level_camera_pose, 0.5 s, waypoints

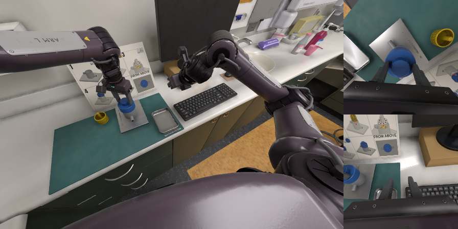R 10 344 454, -36 71 61, 86 0 52, 36. L -238 414 406, 0 100 0, -96 0 28, 58. Base. Camera 547, 0 79 61, 100 0 0
R502586363464571561586500552036 L441604352500600500404500528058 B500500500

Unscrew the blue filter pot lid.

L441604352500600500402500521033
